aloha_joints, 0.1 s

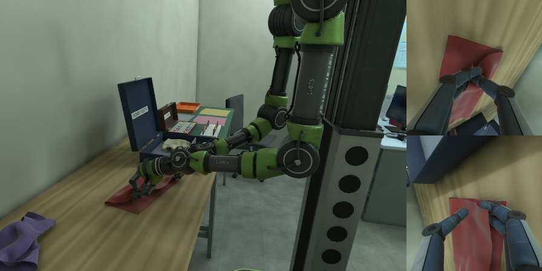R joints -40 -3 79 -82 -59 -93, 513 -84 853, 51 -34 -79, -81 14 -57, 21, tips 0 -19 146, 12 19 147, -12 18 147. L joints -11 -8 89 -34 -12 -135, 570 130 868, 52 -14 -84, 86 5 52, 0, tips 0 2 144, 12 4 144, -12 -4 147. Torso joints 744. Base. Camera 224 885 1356, 15 -94 -31, -98 -17 5
[-0.200, -0.136, 1.553, -0.601, -0.202, -2.355, 0.00, 0.000, 0.002, 0.144, 0.012, 0.004, 0.144, -0.012, -0.004, 0.147, -0.703, -0.048, 1.373, -1.433, -1.036, -1.629, 0.16, 0.000, -0.019, 0.146, 0.012, 0.019, 0.147, -0.012, 0.018, 0.147, 0.744, 0.000, 0.000, 0.000]

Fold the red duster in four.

[-0.212, -0.166, 1.620, -0.558, -0.294, -2.381, 0.00, 0.000, -0.025, 0.125, 0.012, 0.022, 0.132, -0.012, 0.022, 0.132, -0.703, -0.048, 1.373, -1.433, -1.036, -1.629, 0.16, 0.000, -0.020, 0.146, 0.012, 0.018, 0.147, -0.012, 0.018, 0.147, 0.744, 0.000, 0.000, 0.000]
